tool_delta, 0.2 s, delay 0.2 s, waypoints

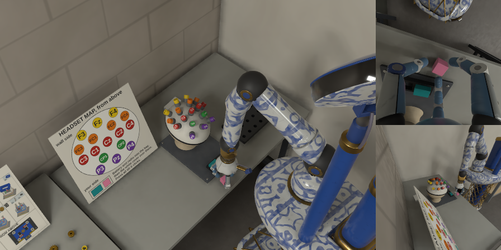R 144 1564 939, 0 100 0, -82 0 -57, 49, tips 0 -32 146, 28 16 146, -28 16 147. Base. Camera 2331, -1 79 61, 100 1 0

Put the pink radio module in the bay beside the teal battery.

R500501500500500500497t500502500i498499500m503499500 B500500500
